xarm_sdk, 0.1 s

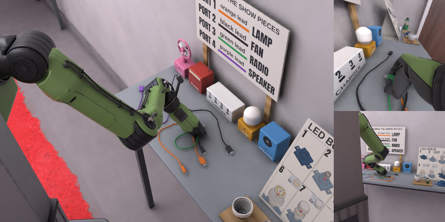R 257 -570 -3, 20 -43 -88, -89 -45 2, 4, tips 18 33 106, 18 59 109, 6 45 63, -10 43 55. Base. Camera -675 -532 1127, 67 6 -74, -1 -100 -8
arm.set_servo_cartesian([256.5, -570.3, -2.7, 178.4, -28.4, -62.3])
arm.set_gripper_position(38)
arm.move_thumb(17.5, 32.7, 106.4)
arm.move_index(18.0, 59.3, 108.7)
arm.move_middle(6.4, 44.7, 62.6)
arm.move_ring(-10.1, 43.5, 55.3)
base.move(0.0, 0.0, 0.0)

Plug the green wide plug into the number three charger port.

arm.set_servo_cartesian([256.4, -570.7, -3.3, 178.5, -28.6, -62.3])
arm.set_gripper_position(49)
arm.move_thumb(17.0, 29.2, 105.9)
arm.move_index(17.5, 63.9, 107.2)
arm.move_middle(6.4, 42.7, 69.8)
arm.move_ring(-10.1, 41.4, 62.5)
